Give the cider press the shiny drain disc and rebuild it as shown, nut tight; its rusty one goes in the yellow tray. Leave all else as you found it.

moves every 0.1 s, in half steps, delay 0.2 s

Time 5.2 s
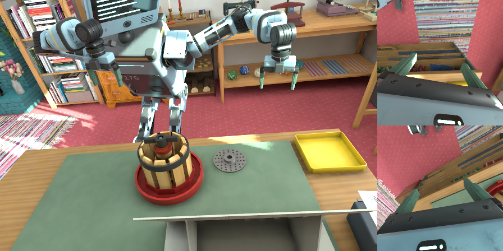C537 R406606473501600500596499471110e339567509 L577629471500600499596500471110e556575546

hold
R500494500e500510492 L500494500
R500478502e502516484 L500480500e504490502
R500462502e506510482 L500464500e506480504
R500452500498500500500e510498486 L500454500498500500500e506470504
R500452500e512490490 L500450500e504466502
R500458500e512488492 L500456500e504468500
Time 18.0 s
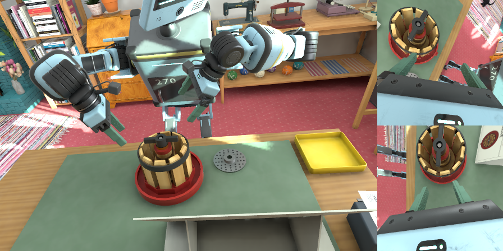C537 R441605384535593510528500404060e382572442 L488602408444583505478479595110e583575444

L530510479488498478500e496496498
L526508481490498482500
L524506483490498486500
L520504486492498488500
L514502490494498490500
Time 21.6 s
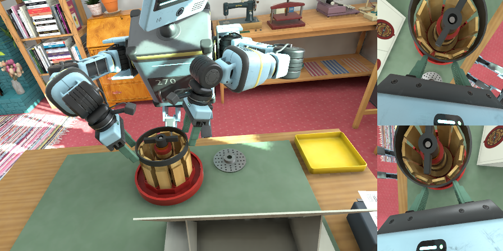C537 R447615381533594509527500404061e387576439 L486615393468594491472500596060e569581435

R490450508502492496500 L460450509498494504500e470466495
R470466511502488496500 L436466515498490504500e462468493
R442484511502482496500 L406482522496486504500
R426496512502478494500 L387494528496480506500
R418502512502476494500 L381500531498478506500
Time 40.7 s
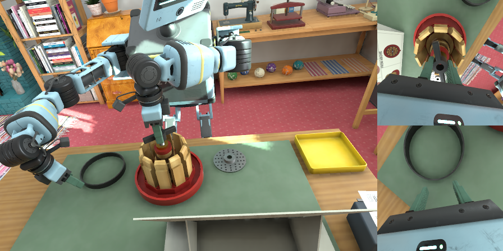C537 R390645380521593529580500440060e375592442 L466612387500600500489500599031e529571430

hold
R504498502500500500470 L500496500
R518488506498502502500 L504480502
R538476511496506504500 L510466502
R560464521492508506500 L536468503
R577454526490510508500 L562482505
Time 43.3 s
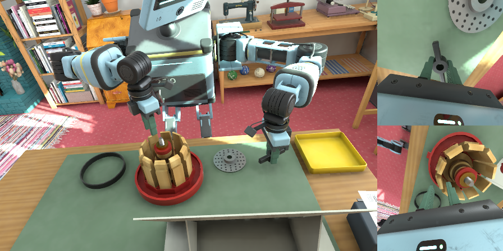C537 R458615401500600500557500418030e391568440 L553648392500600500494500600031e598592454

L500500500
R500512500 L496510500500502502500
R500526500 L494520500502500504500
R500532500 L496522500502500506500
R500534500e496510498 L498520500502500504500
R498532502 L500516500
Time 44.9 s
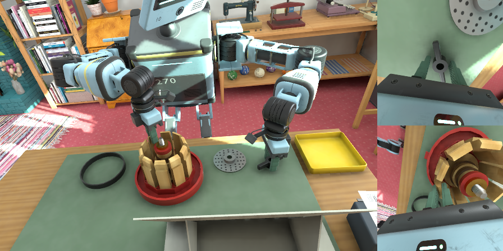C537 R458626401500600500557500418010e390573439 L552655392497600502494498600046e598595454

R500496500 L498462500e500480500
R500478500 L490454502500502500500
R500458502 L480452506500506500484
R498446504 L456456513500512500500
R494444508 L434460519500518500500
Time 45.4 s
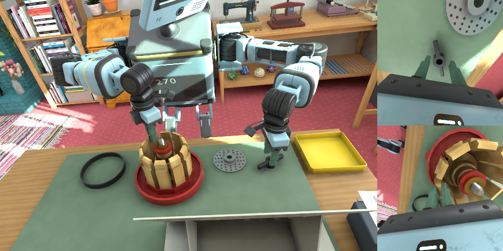C537 R458621401500600500557500418010e390571440 L550645393497600502497498600041e598591454

R484458516 L421460524500522500500
R472476523500502500500 L415460526500524498500
R452494511502504500500 L413458524498524498500e463474469
R436502489502506500500 L413458524500524500500e457470467
R425508462500510500500 L412458520500524500500
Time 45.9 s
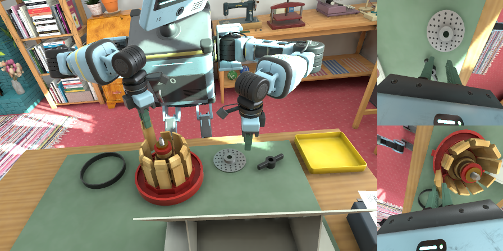C537 R451612405500600500556500417010e385567443 L529634399499600501517499599030e590586447

R423510440500512500500e470508509 L412456512500524500500
R422510432500512500500 L412458506500524500500
R422510430498512500500 L410458500500524500500
R422514430498512502500 L408460494498524500500
R422514432500512502500 L408466492498526500500
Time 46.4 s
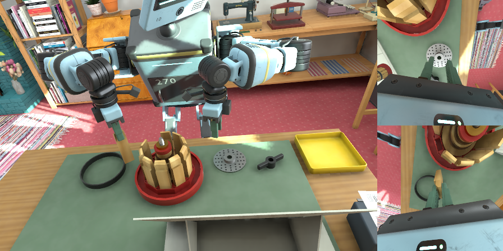C537 R430614390501600500546500411010e376570445 L504622403499600502539499592030e573579437

R424516432500512500500 L408474492500526498500e413478474
R426520432498512500500 L410480490500524498500e416482480
R426524432498512500500 L426488492498520500500e430488486
R431526436498510500500 L450496495498514500500
R447522447498508502500 L476500497
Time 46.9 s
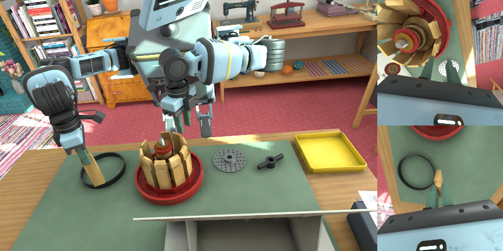C537 R408620371501600500536500407010e380575442 L480615401501600501559499581030e550574430

R463514463500506502500
R484506480
R496502494
hold
hold
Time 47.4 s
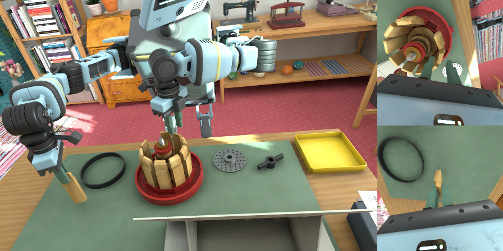C537 R399623363500600500532500405010e388578438 L477615401501600500561499579030e547574430

L500512500
R502502500 L500526500
R502512500 L500534500
R500524500 L500534500
R498526500 L500532500
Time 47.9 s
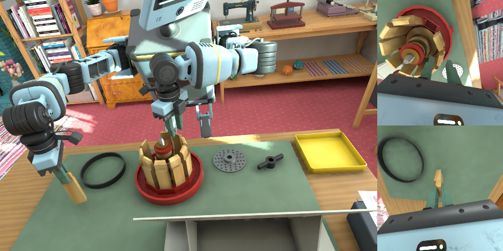C537 R399624363500600500532500405010e387579438 L477620401501600500561499579030e547576429

R498522500 L500528500500500500470
R500518500 L500516500
R500516500500500500520
hold
R500502500
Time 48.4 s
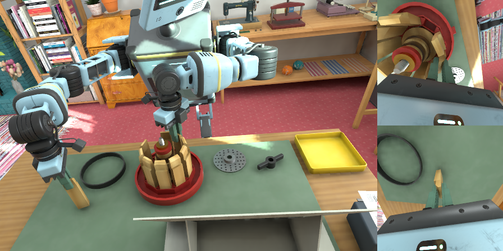C537 R399630363500600500532500405018e386582439 L477626401501600500561499579010e548579429

hold
R500496500 L500496500
R500480500 L500480500
R502462500 L500460500
R506452504 L500448502
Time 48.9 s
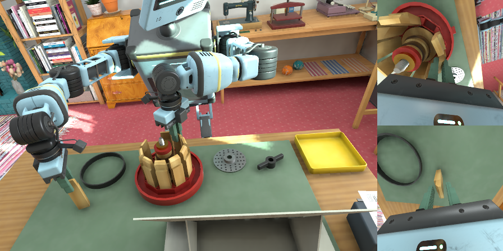C537 R399629363500600500532500405030e386581439 L477624401501600500561499579010e548578429

R512456508500502500500 L502444506
R530470519500506500500 L512458516
R551486533500508502500 L525474523
R569490542500510500500 L538488519500502500500
R581492550500512500500 L552496503500504500500
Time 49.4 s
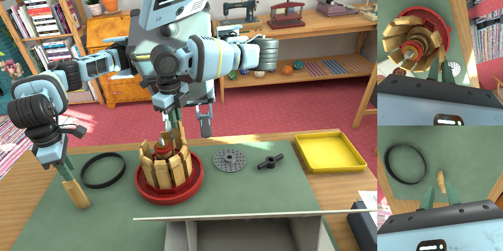C537 R406620367500600500528500404030e384576440 L479612404501600500561500579010e550573431

R585492552500512500500e492482508 L563504473502504500500
R585492552500512498500e502480504 L571510446502506500500e540508509
R583492552502514498500 L573514434500508500500
R585490552502514500500 L571516432498508500500
R585492552500512500500 L569520432500506500500
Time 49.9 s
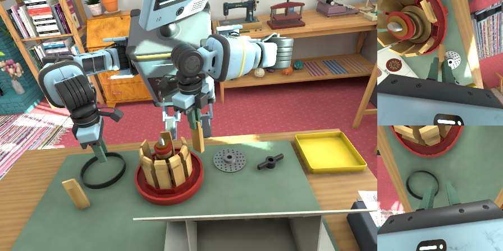C537 R429617381500600500517500401030e382571442 L497613395500600501565499576010e562575433

R585492552500512500500 L570520430500506500500
R583492552500512498500 L571522432498506498500
R583492552500512498500 L571522432498506498500
R583496552500512500500 L569520432500508500500
R579500550502512500500 L565520437500508500500
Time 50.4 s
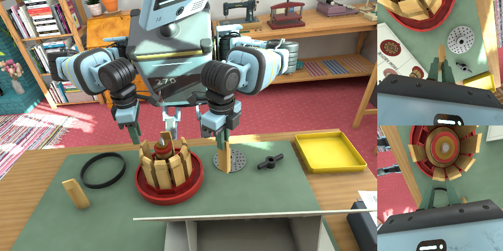C537 R453615395500600500505500400030e390568441 L516619376500600501570499572010e565579433

R563504539502510500500e540488497 L551518451
R543504525500506500500 L533512465498502500500
R520502514 L516504482498502500500
hold
R500500500500500498500
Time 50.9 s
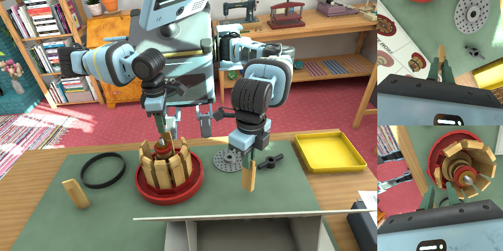C537 R468615404500600500497500400030e399565440 L528623364500600501573500569010e561581432

hold
hold
hold
R500512500
R500526500
R500534500
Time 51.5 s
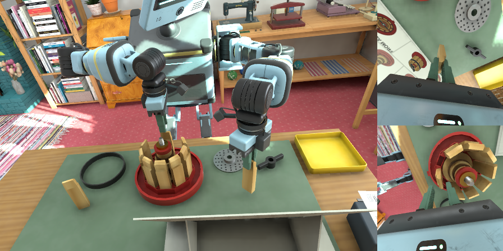C537 R468616404501600500497500400030e399566440 L527623364500600501573500568010e561581432

R500534500 L500502500
R500532500 L500512500
R500528500500500500470 L500524500500500498500
R500518500 L500528500
L500524500
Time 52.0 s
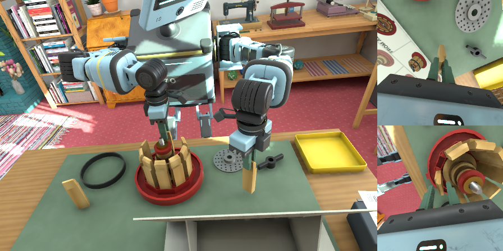C537 R468624404501600500497500400030e398570438 L527625364500600500573500568010e562583432

L502518500
L502514500500500500520
L500508500
hold
hold
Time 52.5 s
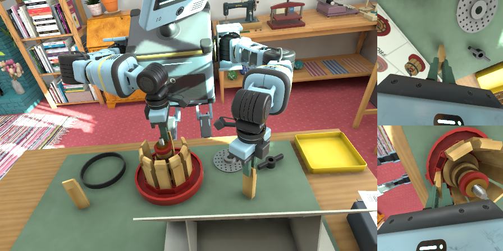C537 R468626404501600500497500400010e398571438 L528630364501600501573499569025e563585431

R500496500
R502478500
R502456502 L500496500
R500444504 L500478500
R498444510 L498458502
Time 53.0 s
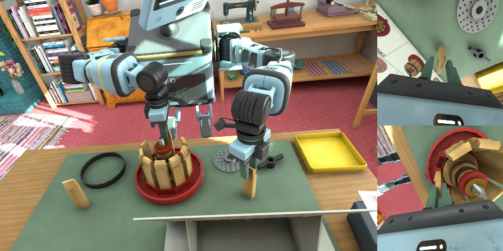C537 R468623404501600500497500400010e399569439 L527630364501600501573499568030e562585431

R497458524 L492450504500502500500
R489478536500504500500 L482456510500506500500
R465494533500512500500e456484515 L459472525500512500500
R436502519502520500500 L433482539500520500500
R412506502502528500500 L417488550500524500500e494490500
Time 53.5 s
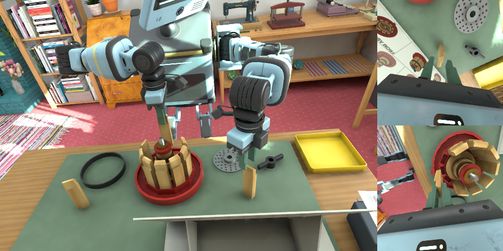C537 R466612410501600500495500400010e393563442 L525620365501600500575499566030e561580432

R398508488500534500500 L409488554500526500500e486486498
R395508478500534500500 L407490556502528500500e478490496
R397510474500534502500 L409490556502528500500e468490493
R407510462500536502500 L409490556500526502500
R421510446500536500500 L413494554500526502500
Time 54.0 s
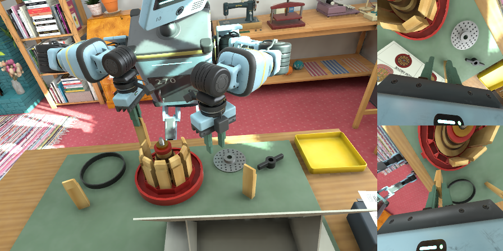C537 R441614409501600500467500406010e372564449 L501616380501600500589499546030e556577431

R442508425500536500500 L431494542502522500500
R458512409500536502500 L451498529502514500500
R474512401500534502500 L474500515500508502500
R484512398498534500500
R490518404498530500500
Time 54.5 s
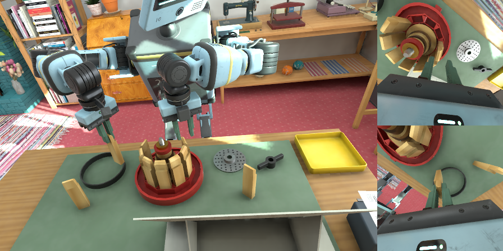C537 R422617390500600501437501423010e374569447 L483615392501600500596499528030e548576430

R492522412498526502500
R492522424498524502500
R495522440498518500500
R497516462498512500500
R502506482
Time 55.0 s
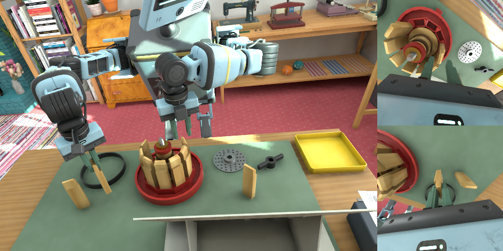C537 R419622366500600501418501442010e394576438 L483615392500600500596500527030e548576430

hold
hold
hold
L500512500
L500526500
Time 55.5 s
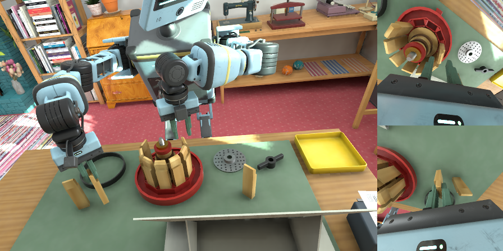C537 R418623363500600500416500445010e397577437 L483615392500600500596500527030e548576430

L500534500
R500502500 L500534500500498500500
R500512502 L500532500
R500524502 L502528500500500500470
R498528500 L500516500500500500500
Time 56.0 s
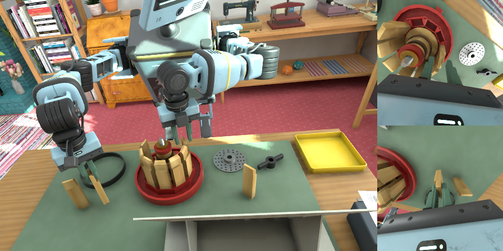C537 R418624363500600500416500445010e397577437 L483623392500600500596500528030e549580429

R498524500500500498500
R500520500
R500514500500500500520
R500508500 L500500500
hold
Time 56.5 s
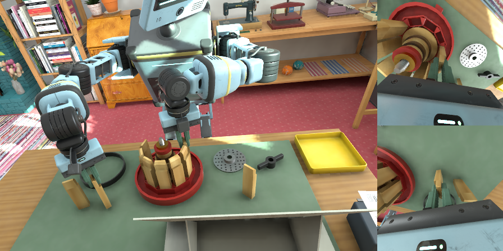C537 R418630363501600500416501445010e395580436 L483626392501600500596499528010e550581429

hold
L500498500
L500480500
R500496500 L500460500
R500476500 L502446502
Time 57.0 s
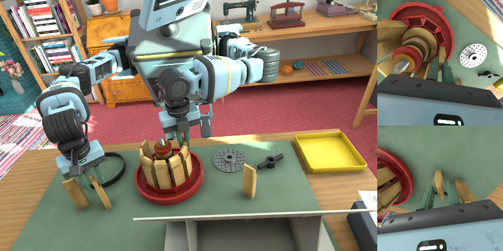C537 R418631363501600500417500445030e394580436 L483625392501600501596499528010e550581429

R502456502 L506442502
R508450506498504500500 L522456506500498500500
R516454508494508498540 L536476507500496500500
R528462515486514498540e462460517 L542490497500488500500
R541474525480520498540 L542498485500478500500
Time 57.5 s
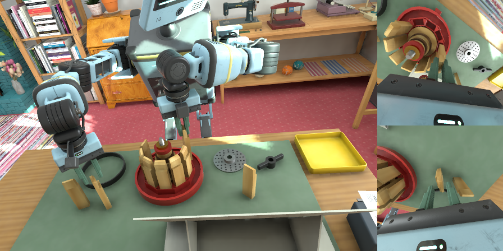C537 R419622364501600499415500447030e394575438 L486612393500600500596499529010e552575431

R549478533476524497540 L537504475500470500500
R553476535476524497527 L531506467500466500500
R555474535474526497500 L527506463500466498500
R557474535474526497500 L525508463500466498500
R555474535474526497500 L521508464500466500500
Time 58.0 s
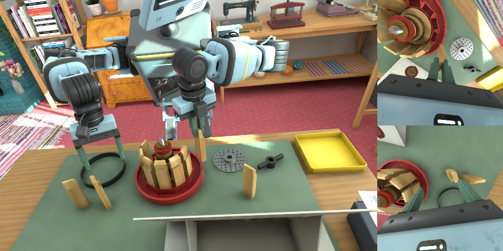C537 R432614371500597478406492465090e383565444 L496612387500600501585500552010e556576431

R555476535474526497500 L519508462498464500500
R553478535474528497500 L519510462498464500500
R553480535474528497500 L519514462500466500500
R553486535474526497500 L521516462500466500500
R553490535474526497500 L521518464498464500500
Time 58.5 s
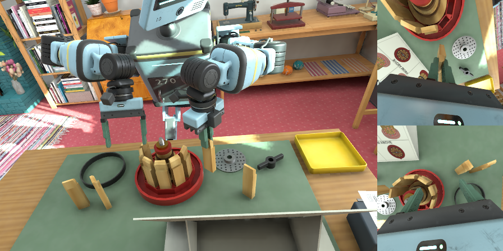C537 R447608381494589454401490493090e386555448 L502615376501600501563499577010e553577430

R553496535474526497500 L519522464498464500500
R553506537476526497500 L519526464500468500500
R551520537476528497500e562502489 L515524470500474500500
R549536535474526497500e570516482 L512520480498480500500
R543562531478522496500 L506510490498490500500
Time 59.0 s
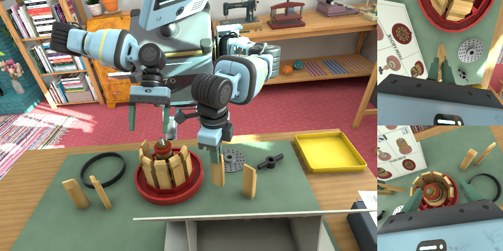C537 R462607390482576437402494520090e401550447 L507621366500600501536499593010e549580429

R535580527482518496500 L502502496
R520576516488512498500
R508560508
R502532502
R500510500500500500500
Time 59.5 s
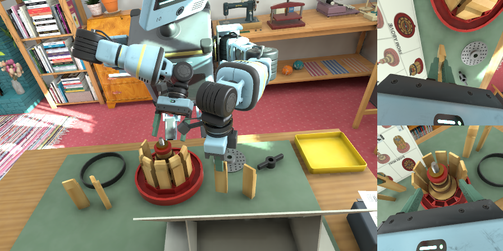C537 R471625397473565429407500536090e416559442 L508623364500600500529500596010e548580429

hold
hold
R496512488
R491522476
R489526472
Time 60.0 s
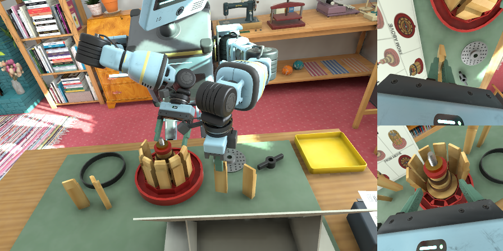C537 R471628396472565429407500536090e416560441 L508623364500600500529500596010e548580429

R489526470e498514494
R489528470e498514494
R489526470
R489524472
R491522476500500498472 L500504500
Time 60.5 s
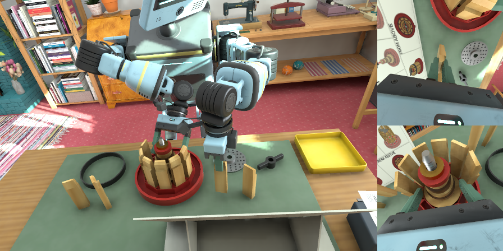C537 R468635388472565429407500536090e415565439 L508623364500600500529500596010e548580429

R494512484 L500514500
R498504496500500500500 L500524500502500500500
L500526500
L500522500
L500518500
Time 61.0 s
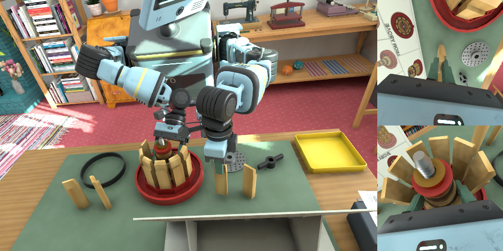C537 R466639385473565429407501536071e414567438 L508627364500600501529499596010e548583428

R500498500 L500514500500500500520
R500486500 L500508500
R500470500
R500450500
R500436500 L500496502
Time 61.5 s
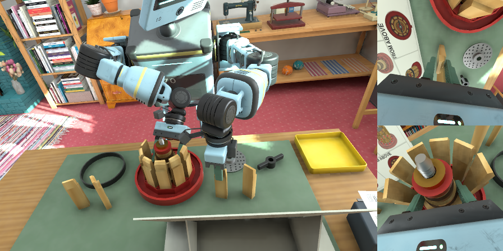C537 R466636385473565429407501536071e413566439 L508631364500600501529499596030e549584428

R500430502e492462516 L500478502
R500428500e492460518 L500456502500498500500
R500426500e492462518 L496450504498496502500
R500428500e492468516 L490458508496492506530
R500438502e494474514 L484474518494482510500e532484509
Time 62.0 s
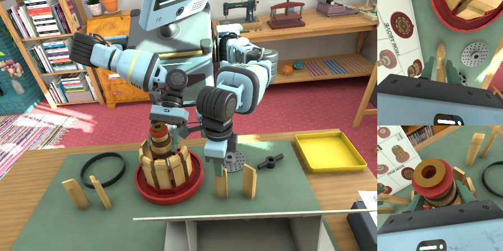C537 R466618385473565429407501536071e411556443 L507623364499600500528500596030e549580429

R500450500e494476514 L481484526492474516500
R494460500500498500500 L477490533492470518500
R484470500 L475492533490468520500
R468480499498494500500 L471492531490468520500
R456490499498490500500 L473490531490470520500
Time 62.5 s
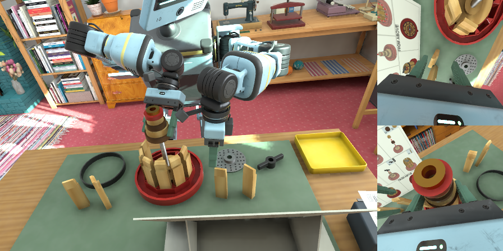C537 R465605385473565429407500535071e408550446 L502618371486599491504509599060e561579432

R438502499500490500500 L473490531490470520500
R426512500500488500500 L473492531490468520500
R414526498500484500500 L471492527490468518500
R408536498500482500500e386542514 L471490525492468518500
R406544500500484500500 L469490525492468520500
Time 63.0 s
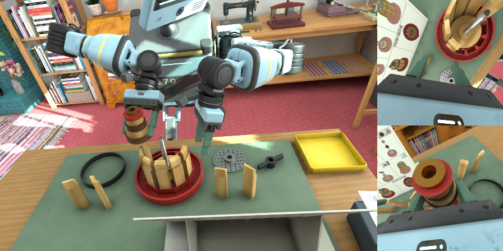C537 R447607384482565426403501524071e386552450 L495616380473593476472517595060e572580436

R406546500500484500500 L468490523490470520500
R408546498500484500500 L470490521490470520500
R408548498500482500500e405542552 L468490521490468520500
R406548500500482500500e411542560 L464490519490468518500
R406546500500484500500e417546564 L462490515490468518500
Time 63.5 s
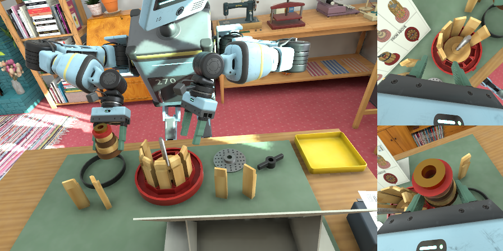C537 R421620384495565424400501508071e357565460 L486613386466584459442516580060e575580438

R408546500500484500500e423560566 L462490515490468520500
R408548500500484500500e430568570 L464492513490468520500
R406546500500482500500e442552573 L464492513490470520500
R408546500500482500500 L464492513490470518500
R416542500498484500500e463544561 L468496513490470518500
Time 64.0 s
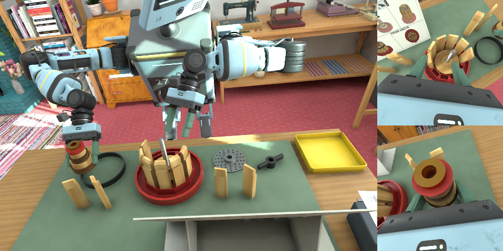C537 R395634384507565424400501491071e338580479 L476610390466573441419509558060e570580435

R422540500498486500500 L472506511492474516500
R434534499500490500500 L478528508494480512500
R450528501500492500500 L486552506496486508500e480526488
R464522501500492500500e492516518 L494580504e490536492
R476514501e494514512 L498594502500498502500e498550494
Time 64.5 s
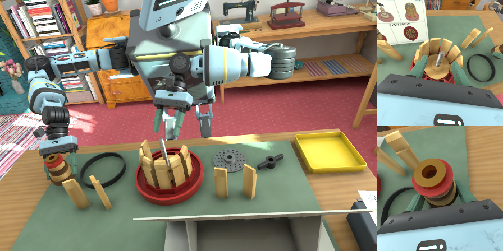C537 R375644385517564425402501479071e331588491 L469616393472565430408501538060e562583432

R488506500500498500500 L500584502e498550496
R496500500 L500562502e500538498
L500532502e502518500
hold
hold
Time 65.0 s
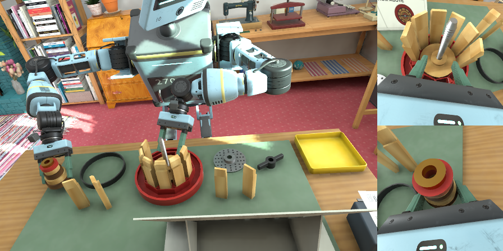C537 R372647384519564426403501477071e331590493 L468635393472565429407500537060e561594431

hold
L498508490
L494516480
L491520476
L492520478
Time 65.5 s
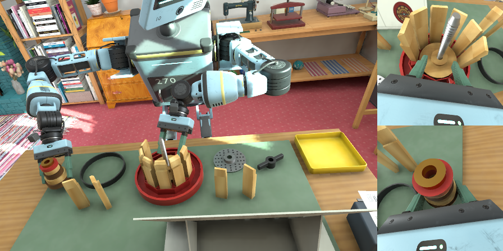C537 R372647385519564426403501477071e331590493 L468636391472565429407500537060e561595430

L492520478
L494516480
L496510490
hold
hold
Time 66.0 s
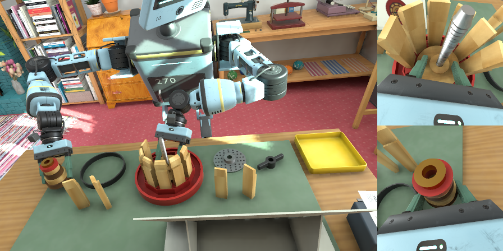C537 R372647384519564426403501477071e331589493 L466641386472565429407500537060e558598430

L500500500498500500474
hold
hold
hold
L500494502
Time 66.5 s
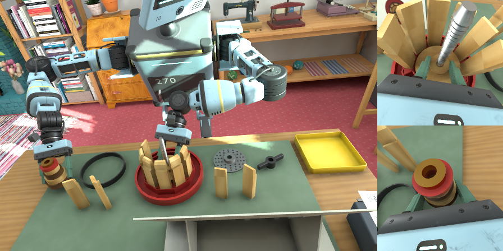C537 R372647384519564426403501477071e331589493 L466641386472564429407500537044e558598430

L500474502
L500450500e504466500
L500428500e502452500
L500410500e502448502
L500404500e502448504
